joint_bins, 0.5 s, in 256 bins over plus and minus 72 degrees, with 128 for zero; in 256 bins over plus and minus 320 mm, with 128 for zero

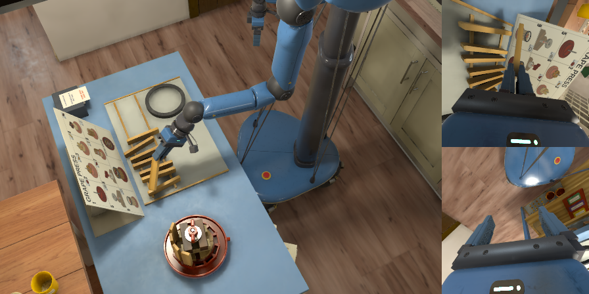R joints 0 -43 132 0 -89 0, 176 -215 909, 0 0 -100, 0 100 0, 94. L joints 23 -4 101 -10 -53 -74, 512 436 945, 58 40 -71, 56 43 71, 10. Torso joints 802. Base. Camera 206 1213 2355, 5 -51 -86, -100 -7 -2

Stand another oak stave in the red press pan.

128 128 128 128 128 128 255 158 137 127 147 118 172 0 128 128 128 128
